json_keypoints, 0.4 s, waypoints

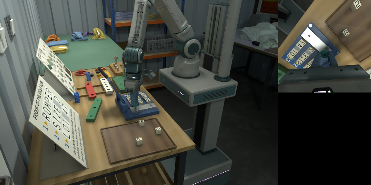R 446 160 71, 0 0 -100, 68 74 1, 26. Base. Camera 760 981 569, -34 -82 -46, -92 39 -1
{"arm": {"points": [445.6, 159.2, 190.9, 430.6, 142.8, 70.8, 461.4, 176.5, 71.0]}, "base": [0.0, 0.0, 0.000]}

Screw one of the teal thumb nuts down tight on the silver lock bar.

{"arm": {"points": [444.6, 160.4, 184.1, 438.2, 153.3, 64.1, 452.1, 168.4, 64.2]}, "base": [0.0, -0.1, 0.000]}
